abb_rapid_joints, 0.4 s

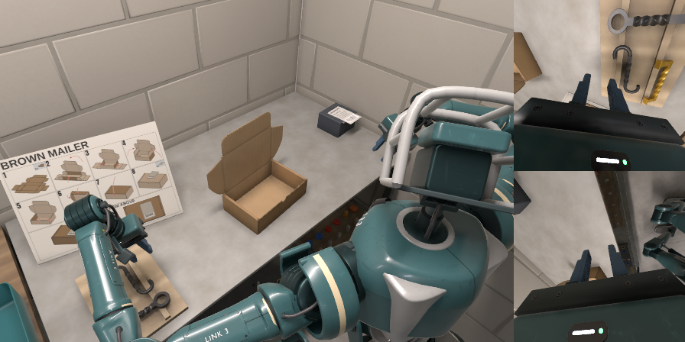R joints 129 69 -105 128 -78 83 -39, 385 -239 164, 32 13 -94, -93 -12 -33, 32. L joints 134 95 -113 91 -75 105 4, 350 514 125, 11 -30 -95, -2 95 -30, 32. Torso joints 313. Base. Camera -207 449 825, 68 -30 -67, -41 -91 0
T_ROB_R: MoveAbsJ [129.4,69.0,-104.9,128.4,-77.6,82.6,-38.9], vmax, fine, tool0;
T_ROB_R: g_MoveTo 32.3;
T_ROB_L: MoveAbsJ [134.0,95.1,-113.0,91.4,-74.8,104.8,4.2], vmax, fine, tool0;
T_ROB_L: g_MoveTo 31.8;
Set_torso [313.4];
Set_base [0.0,0.0,0.0];

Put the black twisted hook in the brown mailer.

T_ROB_R: MoveAbsJ [129.4,69.1,-104.9,128.5,-77.6,82.6,-39.0], vmax, fine, tool0;
T_ROB_L: MoveAbsJ [128.6,91.5,-113.6,71.0,-74.8,104.0,1.2], vmax, fine, tool0;
Set_base [0.0,-0.1,0.0];
